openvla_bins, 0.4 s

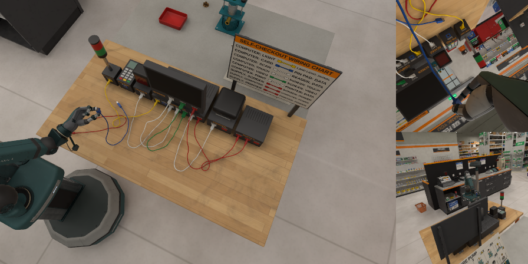R -430 -85 1043, 96 -23 -14, -15 -88 45, 3, tips 16 34 124, 16 59 126, 7 45 62. Base. Camera 2088, 0 -35 -94

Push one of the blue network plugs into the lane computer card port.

99 111 159 75 134 106 0 129 132 126 129 122 126 128 128 128 128 128 128
